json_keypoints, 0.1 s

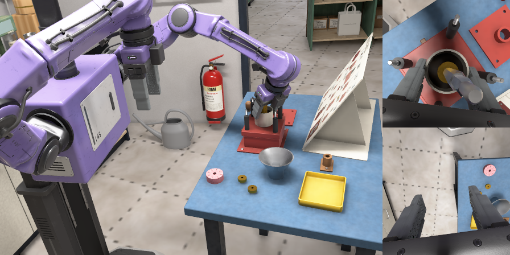R 340 -152 368, 0 0 -100, 0 100 0, 66. L 565 249 118, -28 37 -88, 80 60 0, 59. Base. Camera 634 -855 710, -24 83 -50, 97 22 -11
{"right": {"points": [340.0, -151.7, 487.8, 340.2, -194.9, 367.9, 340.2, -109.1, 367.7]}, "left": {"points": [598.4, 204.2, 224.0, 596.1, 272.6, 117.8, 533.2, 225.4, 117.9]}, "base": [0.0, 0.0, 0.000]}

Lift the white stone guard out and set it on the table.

{"right": {"points": [339.5, -152.0, 487.9, 339.9, -195.1, 368.0, 339.9, -109.4, 367.8]}, "left": {"points": [598.1, 203.8, 253.7, 591.9, 269.2, 147.6, 537.0, 227.9, 147.6]}}
